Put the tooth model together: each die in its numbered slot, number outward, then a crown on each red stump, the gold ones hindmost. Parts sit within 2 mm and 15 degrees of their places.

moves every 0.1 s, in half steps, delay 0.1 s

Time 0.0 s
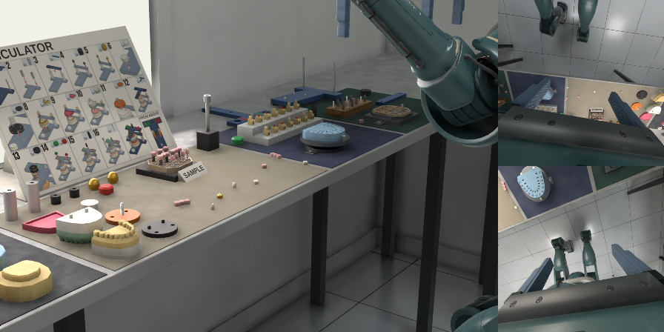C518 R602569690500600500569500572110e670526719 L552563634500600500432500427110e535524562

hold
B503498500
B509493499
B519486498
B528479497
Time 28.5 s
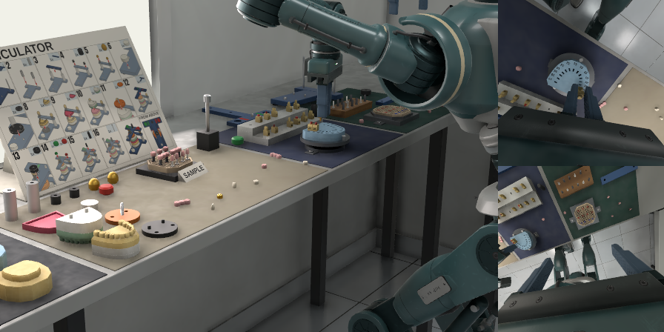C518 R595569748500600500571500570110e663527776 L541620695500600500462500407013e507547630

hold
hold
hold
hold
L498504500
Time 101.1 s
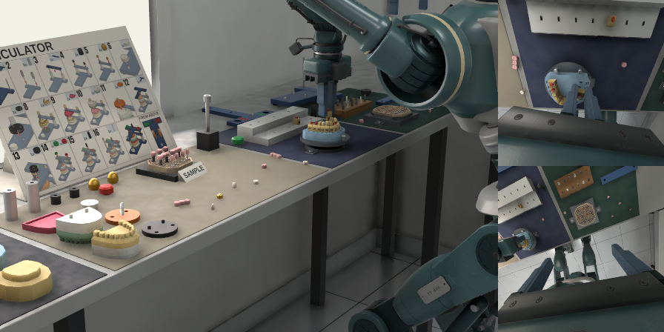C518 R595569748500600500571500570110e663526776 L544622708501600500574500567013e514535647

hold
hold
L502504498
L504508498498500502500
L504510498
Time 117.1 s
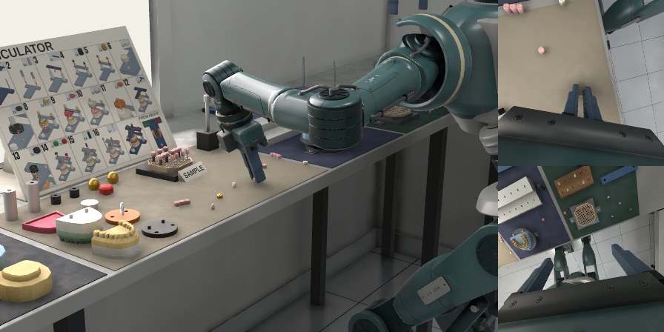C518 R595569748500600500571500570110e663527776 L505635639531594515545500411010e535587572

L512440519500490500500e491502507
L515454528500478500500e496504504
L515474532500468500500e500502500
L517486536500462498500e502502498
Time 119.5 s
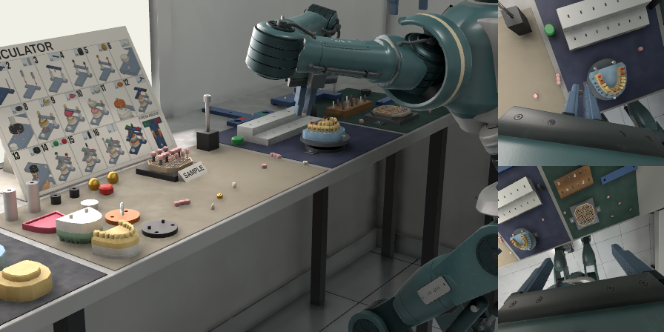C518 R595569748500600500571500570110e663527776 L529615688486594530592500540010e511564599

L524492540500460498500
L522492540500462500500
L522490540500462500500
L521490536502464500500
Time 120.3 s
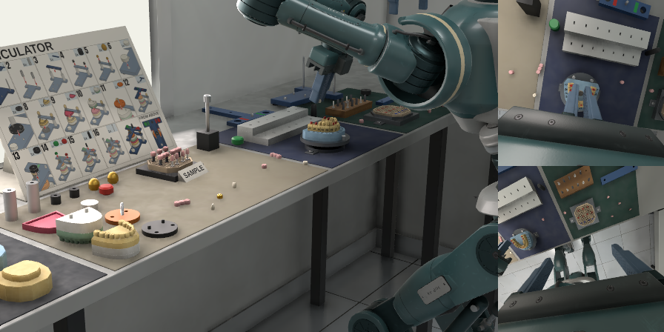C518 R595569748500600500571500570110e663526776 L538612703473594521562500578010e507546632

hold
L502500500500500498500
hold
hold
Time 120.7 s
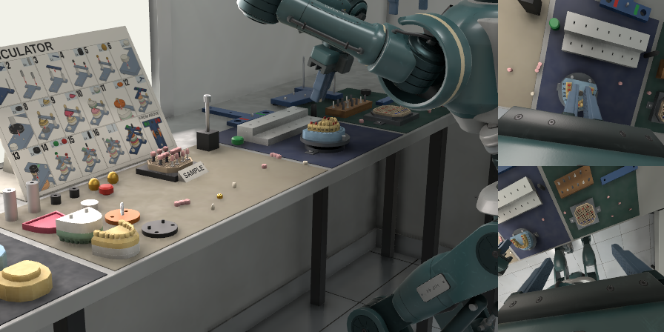C518 R595569748500600500571500570110e663526776 L538611704474594520560500580010e507545634

B499501499
B496504489
B490511472
B485518454
B482521445
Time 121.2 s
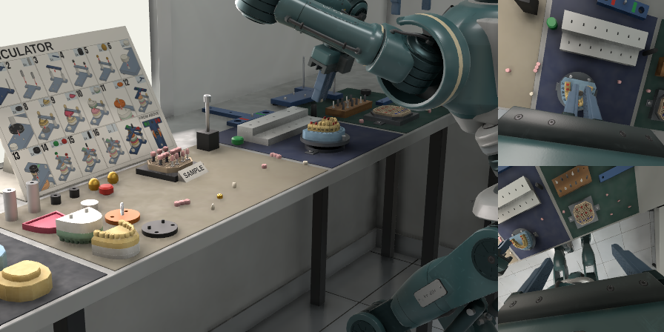C518 R597569747500600499573500568110e667526772 L539612704475594521563500577010e506546635

B483520447
B487516459
L498500500 B493509478
L498500500
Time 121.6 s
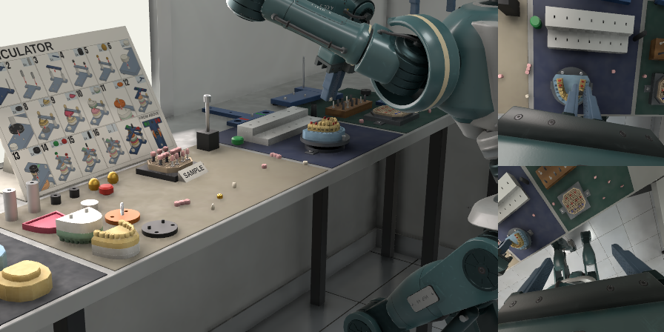C518 R608568740500600500583500556110e681527754 L545611706478594525574500567010e502546643

hold
hold
hold
hold
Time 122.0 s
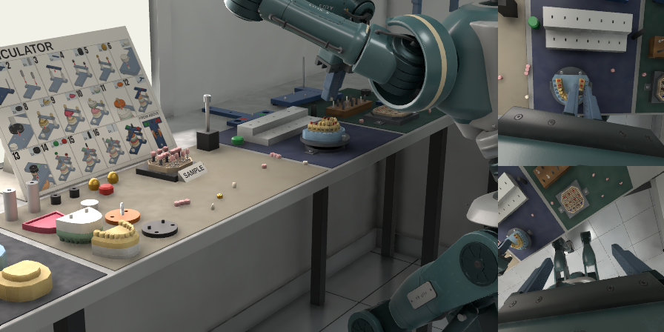C518 R609569739500600500583500556110e681526753 L545611706478594525575500567010e501546643

hold
L500516502
L500532502
L498536504502500498500
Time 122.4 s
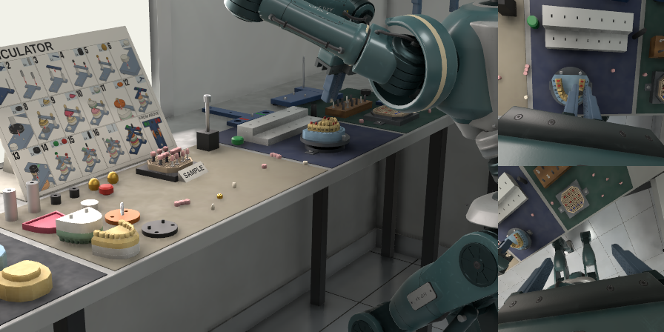C518 R609569739500600500583500556110e681526753 L545613706478594525575499567010e501546644

L498530504
L500518502
hold
hold
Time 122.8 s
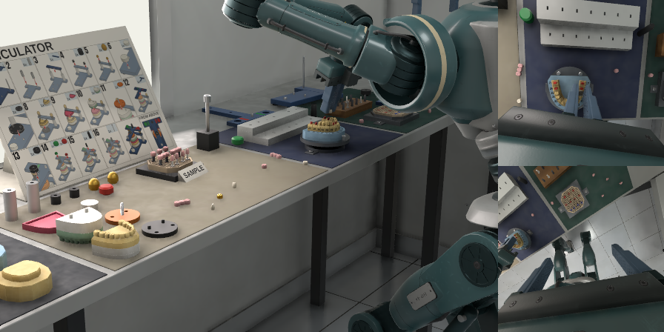C518 R609569739500600500583500556110e681526753 L544619707479594526575498567010e500549645

hold
hold
hold
L500500502
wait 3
L497504506
L495508510
L495508508
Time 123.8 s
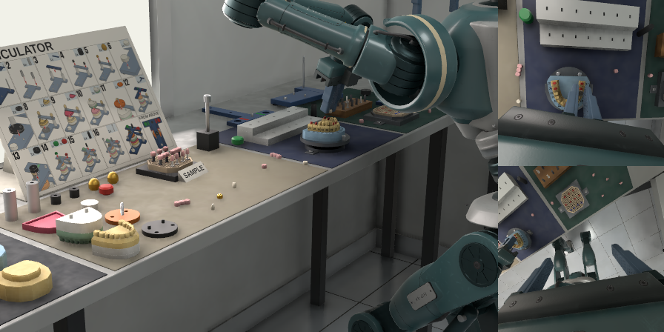C518 R609569739500600500583500556110e681526753 L544619707479594526575498567010e500549646

L498508504
L500508502
L500510502
L500510500
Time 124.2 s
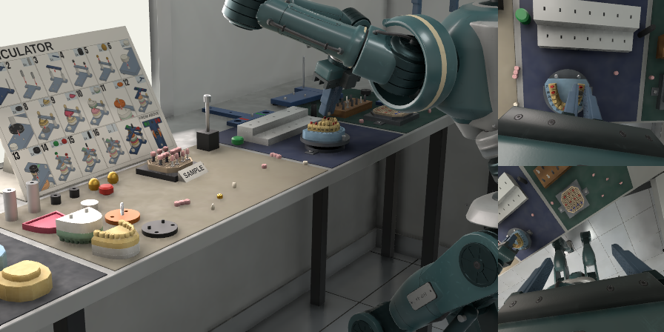C518 R609569739500600500583500556110e681526753 L544621709479594526575498567010e500551647

L500508500
L500508500
L500508500
L500508500
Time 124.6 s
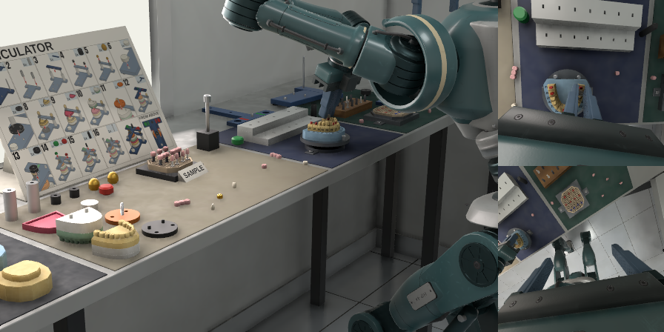C518 R609569739500600500583500556110e681526753 L544622709479594526575498567010e500551647

hold
hold
L502502498
hold
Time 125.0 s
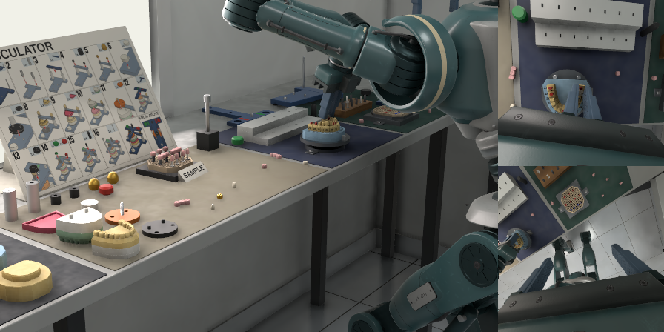C518 R609569739500600500583500556110e681526753 L544623709479594526575498567010e500552647

L502502496
L502500496
L502500496
L502502496
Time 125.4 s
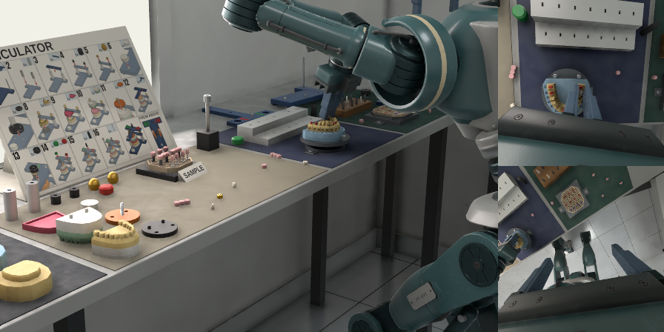C518 R609569739500600500583500556110e681526753 L544623708479594526575498567010e500552647

hold
hold
L500502498
hold
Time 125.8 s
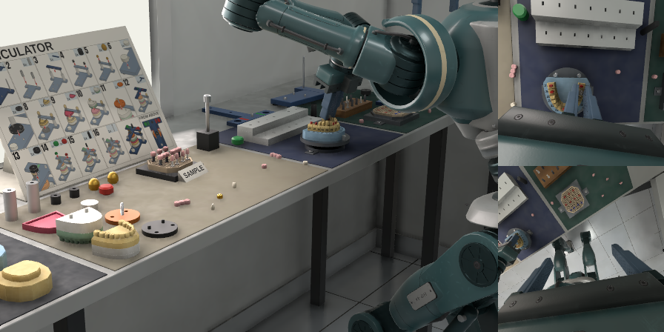C518 R609569739500600500583500556110e681526753 L544623708479594526575498567010e500552647

hold
L500502500
L498502502
L498500502
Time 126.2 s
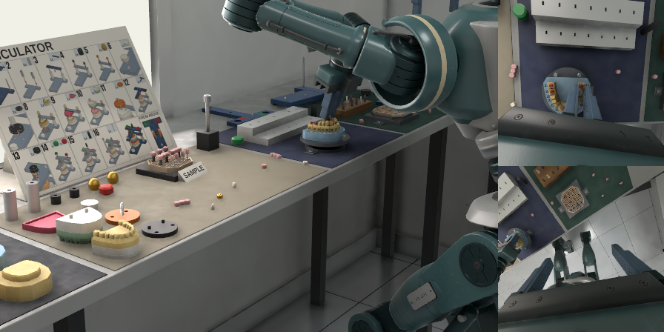C518 R609569739500600500583500556110e681526753 L544623708479594526575498567010e500552647

L498500502
L498498502
L498496504
L500492502
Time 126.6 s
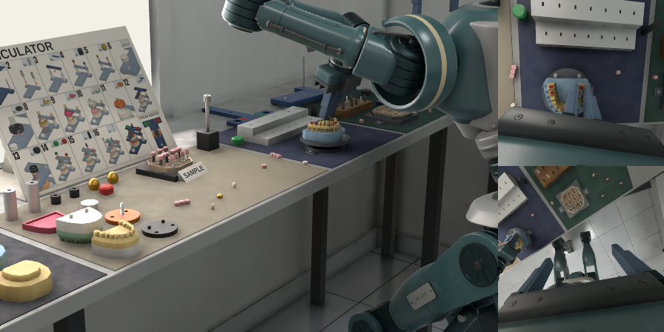C518 R609569739500600500583500556110e681526753 L544623708479594526575498567010e500552647

L500490500
L500488498
L502488496
L505488494e504486496
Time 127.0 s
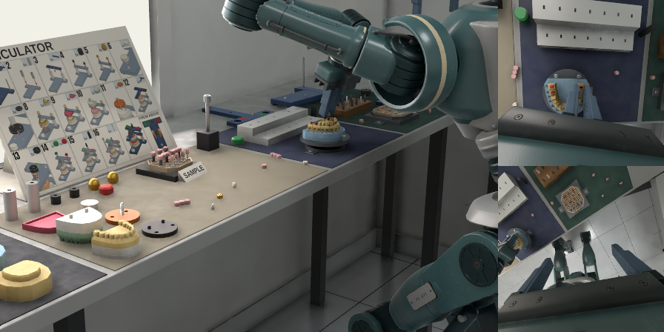C518 R609569739500600500583500556110e681526753 L544621708479594526575498567010e500551646

L503488494
hold
L500498498
hold
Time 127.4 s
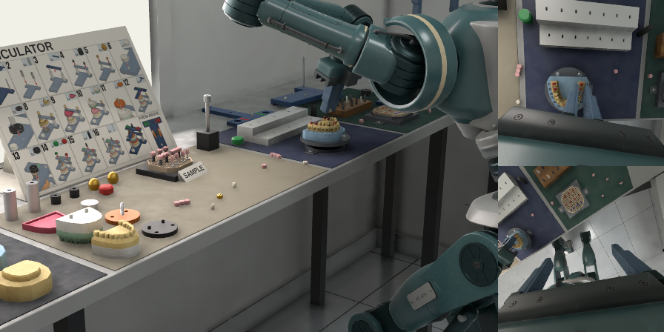C518 R609569739500600500583500556110e681526753 L544619707479594526575498567010e500549645

hold
L502482500
L506470505502498502500
L522482522507498507500
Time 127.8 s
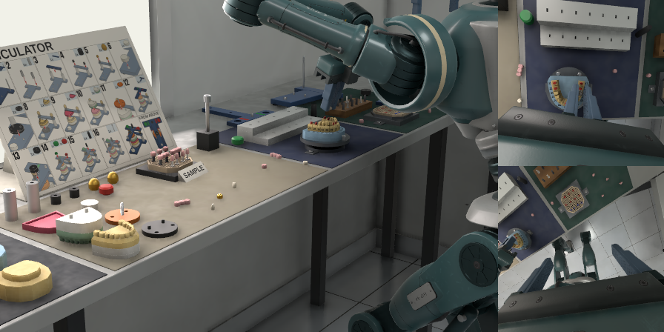C518 R609569739500600500583500556110e681526753 L545616707479594526574498567010e500548645

L538506540515498513500
L553526555520498522500
L558538562522498524500
L555544557524498522500e574502628
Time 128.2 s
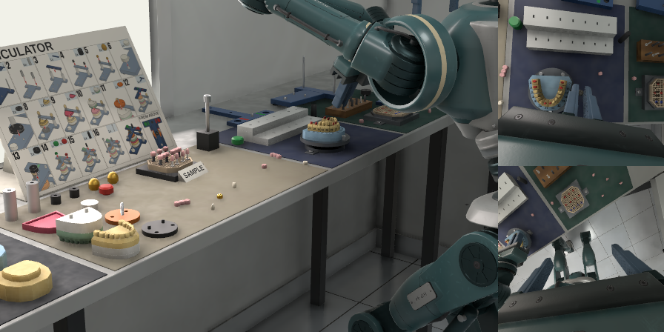C518 R609569739500600500583500556110e681526753 L553618716468588536573500568010e506545660

L542548544522498520500
L531554529513500513500
L522560520
L511552511
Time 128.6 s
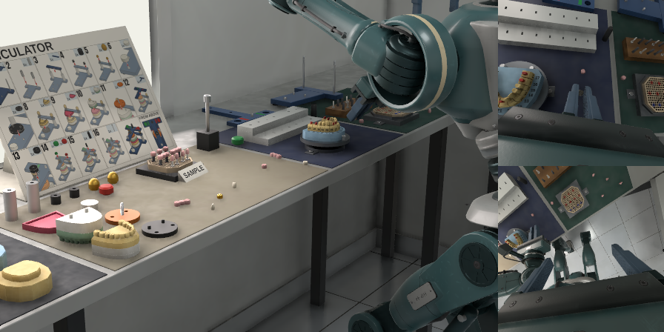C518 R609569739500600500583500556110e681526753 L562629725457578545573500568010e521548683

L504538504
L502522500
hold
hold
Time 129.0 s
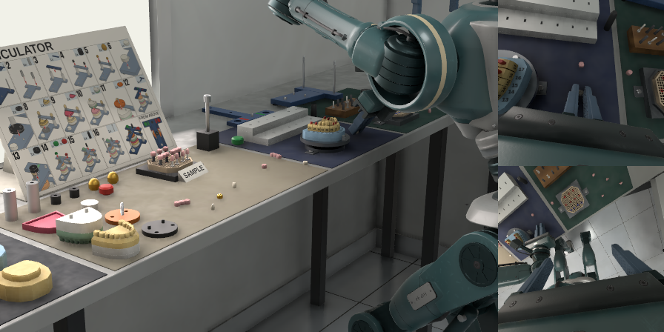C518 R609569739500600500583500556110e681526753 L563636726458578545573500568010e523554688

hold
L500502500
L500504500
L500506500
L500506500
hold
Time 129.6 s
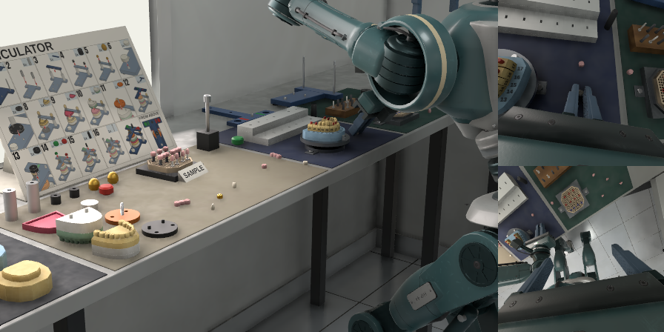C518 R609569739500600500583500556110e681526753 L563637726458578545573500568010e523555688

hold
hold
L500500500500500500509
hold
hold
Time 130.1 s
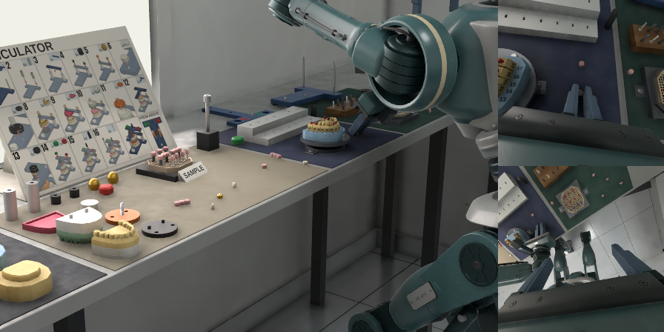C518 R609569739500600500583500556110e681526753 L563637725458578545573500568015e523555688

hold
L500498500500500500513
L502486498e502484496
L505472494498500498500e503478490
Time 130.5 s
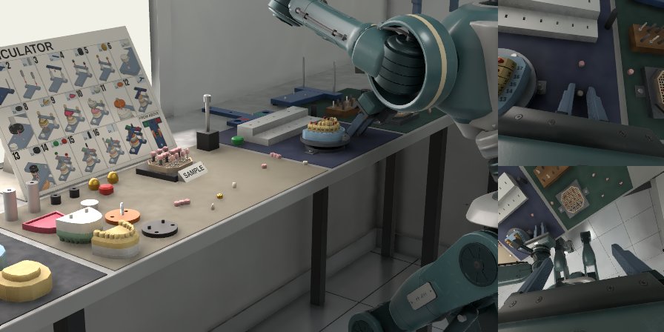C518 R609569739500600500583500556110e681526753 L563637726458578545573500568028e523555688

L505474494489500491500e484476476
L502484496480500482500
L500490500474500475500
L500488500474500475500
